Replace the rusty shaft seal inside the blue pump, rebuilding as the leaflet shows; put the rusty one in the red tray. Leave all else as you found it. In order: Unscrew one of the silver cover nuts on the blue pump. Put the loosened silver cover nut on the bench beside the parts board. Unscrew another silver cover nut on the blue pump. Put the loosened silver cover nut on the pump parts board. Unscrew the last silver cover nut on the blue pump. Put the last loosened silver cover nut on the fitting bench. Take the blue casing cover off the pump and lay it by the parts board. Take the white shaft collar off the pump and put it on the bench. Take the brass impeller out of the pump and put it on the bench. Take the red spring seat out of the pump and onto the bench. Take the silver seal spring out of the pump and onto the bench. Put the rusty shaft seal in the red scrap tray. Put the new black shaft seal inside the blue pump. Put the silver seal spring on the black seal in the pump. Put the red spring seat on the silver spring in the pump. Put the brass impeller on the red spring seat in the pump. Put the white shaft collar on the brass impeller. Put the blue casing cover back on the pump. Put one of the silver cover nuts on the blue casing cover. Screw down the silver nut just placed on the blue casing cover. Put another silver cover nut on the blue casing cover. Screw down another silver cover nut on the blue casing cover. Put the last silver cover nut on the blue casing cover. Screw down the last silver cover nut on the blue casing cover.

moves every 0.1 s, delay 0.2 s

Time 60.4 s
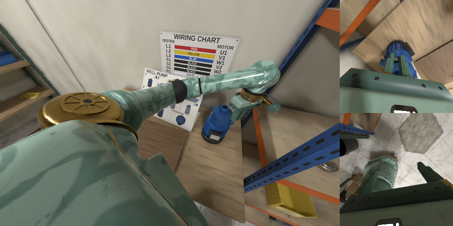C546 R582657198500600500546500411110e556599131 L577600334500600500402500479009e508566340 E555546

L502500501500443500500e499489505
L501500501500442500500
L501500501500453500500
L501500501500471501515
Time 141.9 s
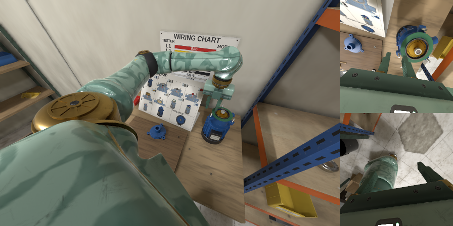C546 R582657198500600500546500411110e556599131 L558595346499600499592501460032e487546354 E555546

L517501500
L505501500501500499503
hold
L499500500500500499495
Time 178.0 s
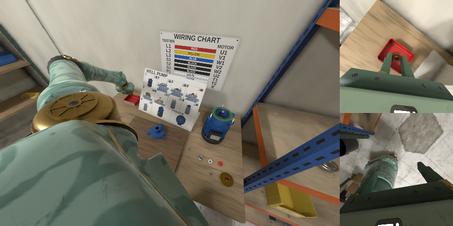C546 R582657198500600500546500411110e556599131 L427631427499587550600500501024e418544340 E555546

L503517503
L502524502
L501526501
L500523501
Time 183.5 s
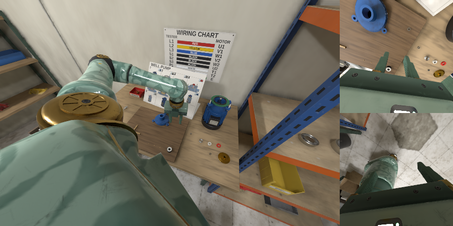C546 R582657198500600500546500411110e556599131 L510623350500600500598500481041e440548352 E555546

B468471500
B473475500
B478479500
B483485500
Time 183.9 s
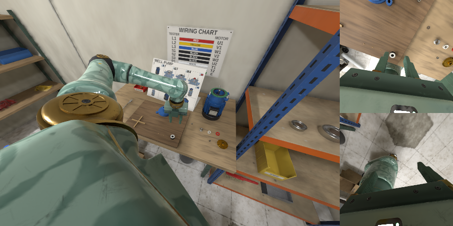C546 R582657199500600500546500411110e556599133 L510623350500600500598500481041e441548354 E555546

B490491500
hold
hold
hold
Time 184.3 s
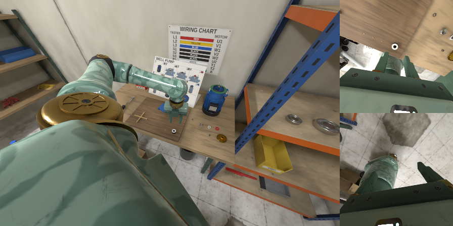C546 R582657198500600500546500411110e556599131 L510623350500600500598500481041e441548352 E555546

hold
hold
hold
hold
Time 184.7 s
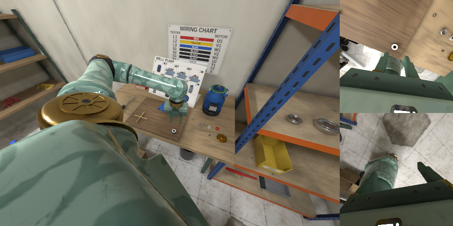C546 R582657198500600500546500411110e556599131 L510623350500600500598500481041e440548352 E555546

L499509500
L498520500
L498528500
L498531501
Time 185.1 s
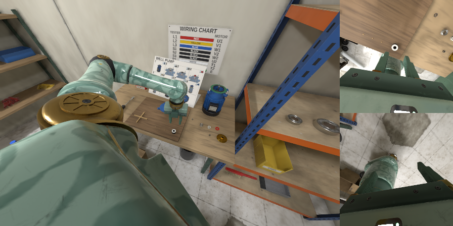C546 R582657198500600500546500411110e556599131 L510629350500600500598500481041e441549352 E555546

L498525501
L499515500
L499507500
hold
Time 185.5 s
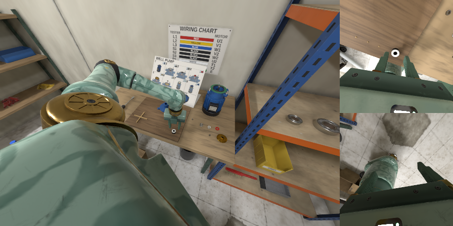C546 R582657198500600500546500411110e556599131 L509638350500600500598500481041e443553352 E555546

hold
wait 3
L499503498
L498508497
L499512497
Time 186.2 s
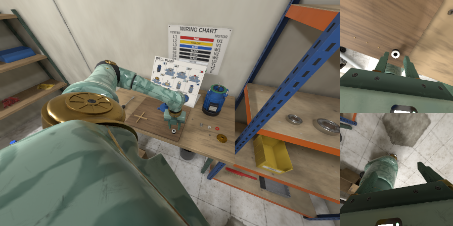C546 R582657198500600500546500411110e556599131 L509640350500600500598500481041e443553352 E555546

L500514499
L500512500
L499507500
hold
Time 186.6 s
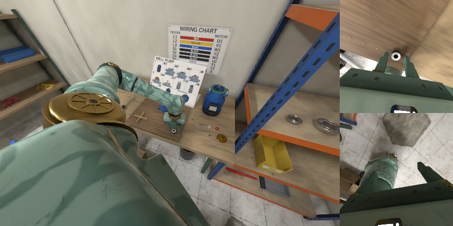C546 R582657198500600500546500411110e556599131 L509645349500600500598500481041e445555352 E555546

L500500499500500500460
hold
L500500500
hold
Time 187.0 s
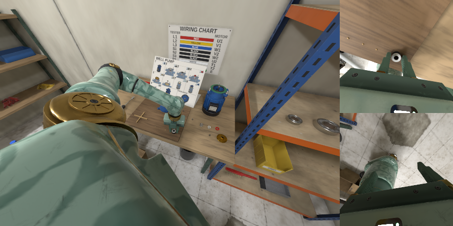C546 R582657198500600500546500411110e556599131 L509645349500600500598500481024e445556352 E555546

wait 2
L500490500
L500478500
L502464499
L507456498500501500500
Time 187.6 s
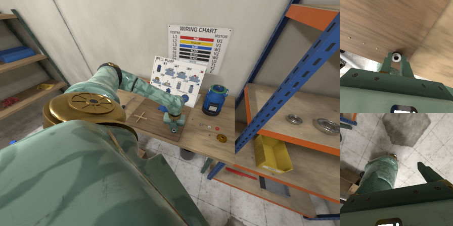C546 R582657198500600500546500411110e556599131 L508639349500600500598500481024e444554352 E555546

L522453494500506500500
L536455490500511501500
L545457487500513501500
L548458486499514500500e545492510
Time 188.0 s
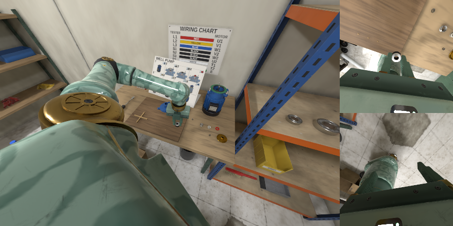C546 R582657198500600500546500411110e556599131 L519620346500600500596500471024e447550354 E555546

L549459486500514500500e548488508
L548459486500514500500e551488504
L548460486500513500500
L546461487500513500500
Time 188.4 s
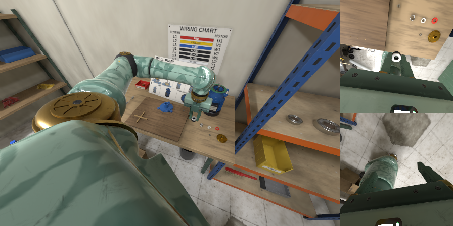C546 R582657198500600500546500411110e556599131 L537604341500600500589500454024e467546357 E555546

L538468489500511500500
L527477492500508499500
L513488496
hold
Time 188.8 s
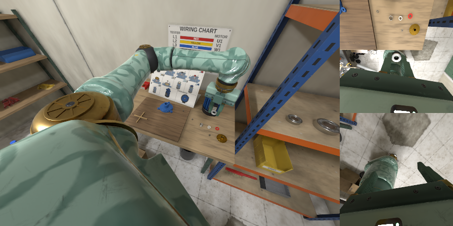C546 R582657198500600500546500411110e556599131 L554590336500600500580500440024e484540355 E555546

L500500500500500500500
hold
hold
hold
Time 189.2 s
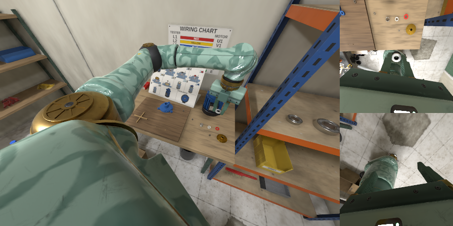C546 R582657198500600500546500411110e556599131 L555590336500600500580500440024e485540355 E555546

B502502500
B506506500
B511510500
B516514500
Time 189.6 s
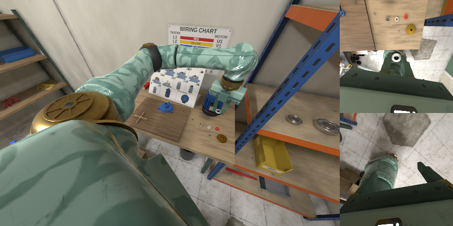C546 R582657199500600500546500411110e556599132 L555589336500600500580500440024e485540355 E555546

L500500501 B519518500
B523522500
B526525500
B528526500
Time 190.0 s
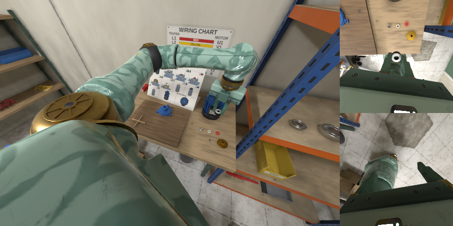C546 R582657199500600500546500411110e556599131 L555589336500600500580500440024e485540355 E555546

B529527501
B530528501
B530528500
B529528500
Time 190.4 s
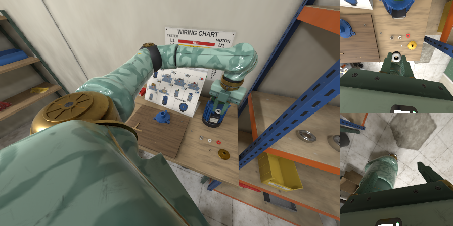C546 R582657198500600500546500411110e556599131 L555590336500600500580500440024e485540355 E555546

B527526500
B526524500
B523521500
B519518500
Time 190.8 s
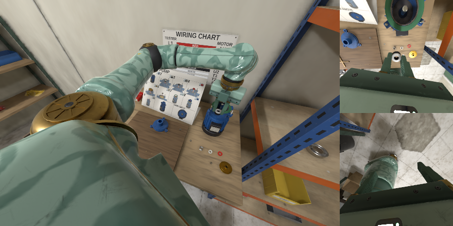C546 R582657198500600500546500411110e555599129 L555590336500600500580500440024e485540353 E555546

B515514500
B510510500
B506506500
hold
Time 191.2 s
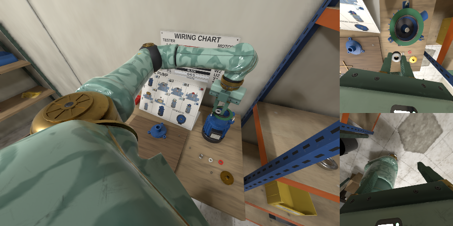C546 R582657198500600500546500411110e556599131 L555590336500600500580500440024e485540354 E555546

hold
hold
hold
hold
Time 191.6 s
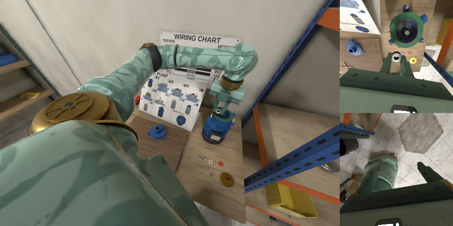C546 R582657198500600500546500411110e556599131 L555590336500600500580500440024e485540355 E555546

E498500
E484503
E458509
E435514
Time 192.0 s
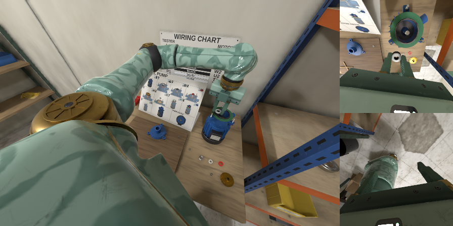C546 R582657200500600500547500412110e557599132 L553589337500600500581500441024e483540355 E554546

E427516
E444512
hold
hold
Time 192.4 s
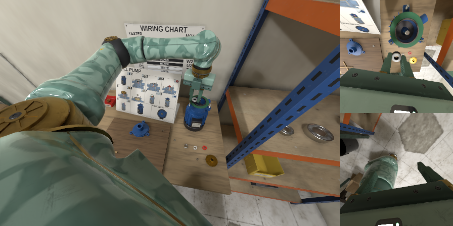C550 R587656223500600500569500428110e581598151 L523588347500600500593500464024e450539346 E539549

hold
hold
hold
hold
L505502508500496500500
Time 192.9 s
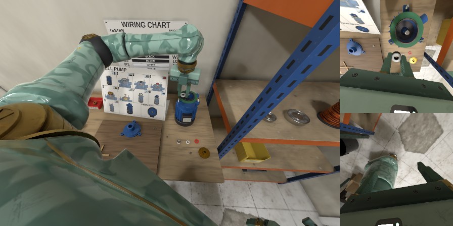C550 R587655227500600500572500431110e585598155 L517588348500600500595500469024e445539344 E536550

L512504518500491500500
L519507528500486500500
L522509533501483500500
L515509524501488500500
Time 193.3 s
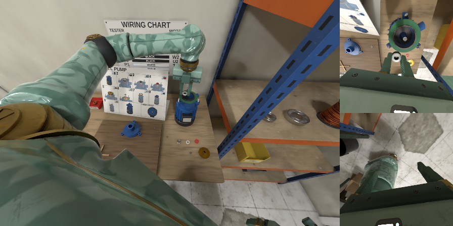C550 R587655227500600500572500431110e585598155 L522590355500600499598500481024e451539344 E536550

L507507511
L501503503501499499500
hold
hold
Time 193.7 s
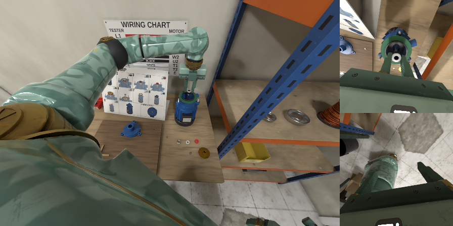C550 R587655227500600500572500431110e585598155 L526593362500600500600500491024e457541344 E536550

hold
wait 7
L500501499
L500503499
L499505499
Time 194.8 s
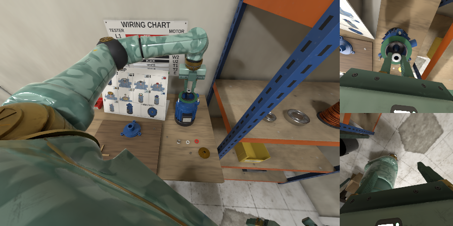C550 R587655227500600500572500431110e585598155 L526593362500600500600500491024e456541344 E536550

L499506499
L500505500
L500503500
L500502500
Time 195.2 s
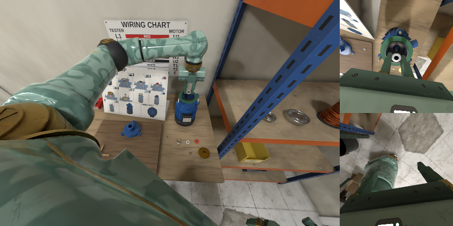C550 R587655227500600500572500431110e585598155 L526596362500600500600500491024e456542344 E536550

hold
hold
hold
L500504499
L500510499
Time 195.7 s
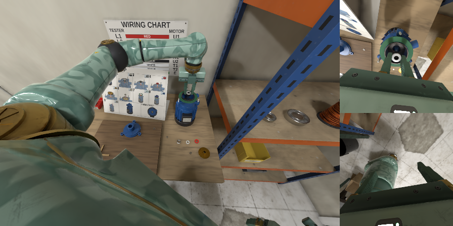C550 R587655227500600500572500431110e585598155 L526596362500600500600500491024e456542344 E536550

L500517500
L500521500
L499523500
L499521500
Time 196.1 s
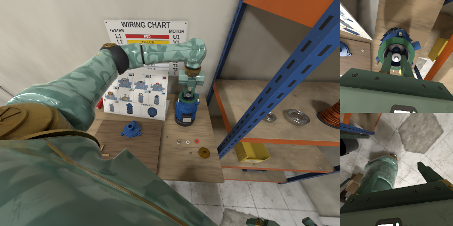C550 R587655227500600500572500431110e585598155 L526604362500600500600500491024e456546344 E536550

L500514499
L500507499
hold
hold
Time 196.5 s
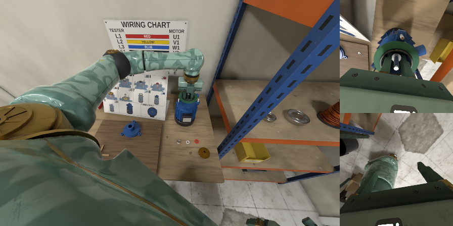C550 R587655227500600500572500431110e585598155 L526609362500600500600500491024e457549343 E536550

hold
L500500500
L500499500500500500514
L500499500500500500505
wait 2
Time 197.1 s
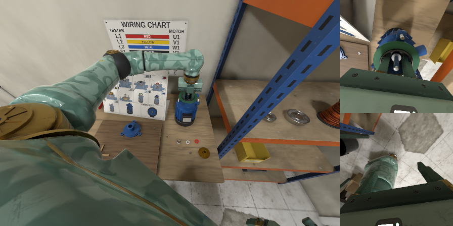C550 R587655227500600500572500431110e585598155 L526609361500600500600500491029e456549343 E536550

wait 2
L499492499
L499485499
L500476500
L500470500
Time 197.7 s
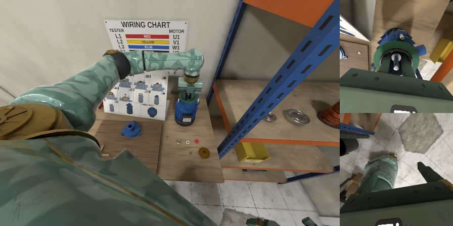C550 R587655227500600500572500431110e585597155 L526607361500600500600500491029e456548343 E536550

L499468497
L497470490500500500503
L492482469
L486497449
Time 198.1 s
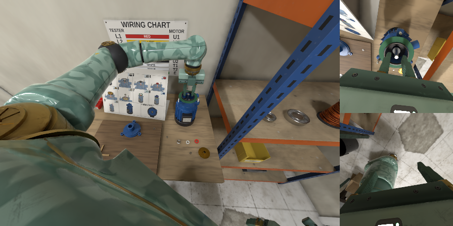C550 R587655227500600500572500431110e584598155 L526593360500600500600500491032e455541344 E536550

L483510442
L484520445499500501504
L487536453e492520499
L489549461e496530498
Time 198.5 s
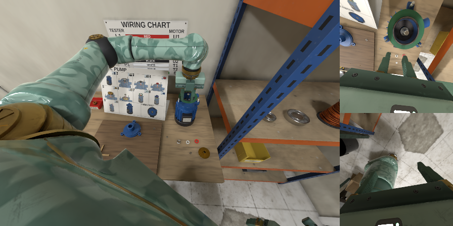C550 R588655227500600500572500431110e585598155 L519596338500600501600500491036e447540344 E536550

L490554465e498532497
L491553467e500533495
L494549477
L497543490500500499504
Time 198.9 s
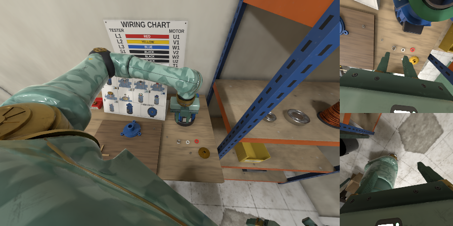C550 R587655227500600500572500431110e585597155 L515615324500600500600500491036e447553342 E536550

L499538498
L500534499500500500497
L500527499
L500519500
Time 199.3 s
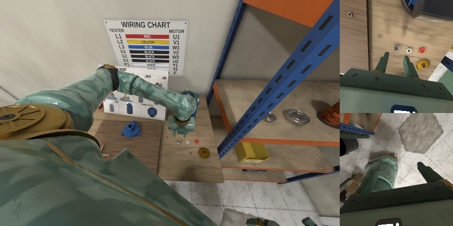C550 R587655227500600500572500431110e585598155 L514636320500600500600500492040e447564340 E536550

L500510500
L499503500
hold
hold
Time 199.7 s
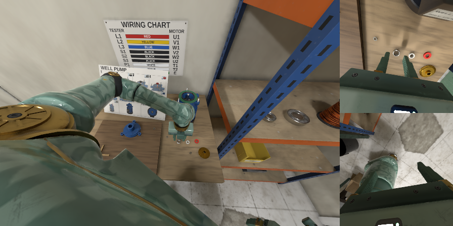C550 R587655227500600500572500431110e585598155 L514641320500600500600500492037e448567339 E536550

hold
L500504500
L500509501
L500514500
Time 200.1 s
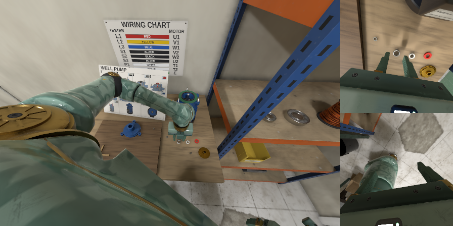C550 R587655227500600500572500431110e585598155 L514642320500600500600500492037e447567339 E536550

L500516500
L500513500
L500508500
hold
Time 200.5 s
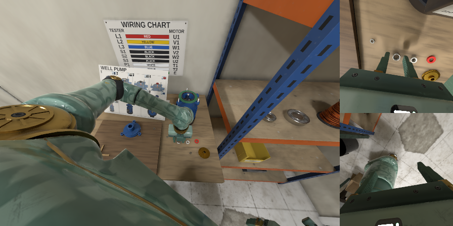C550 R587655227500600500572500431110e585598155 L514648320500600500600500491037e448570337 E536550

L500500500500500499463
hold
L500500500500500500500
hold
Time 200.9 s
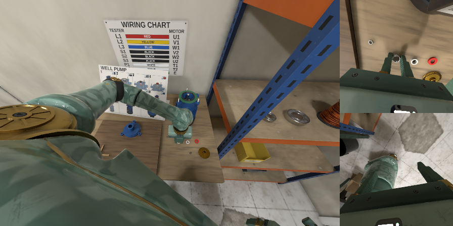C550 R587655227500600500572500431110e585598155 L514649320500600500600500491020e448571337 E536550

hold
hold
L500489499
L500477499
L500463500
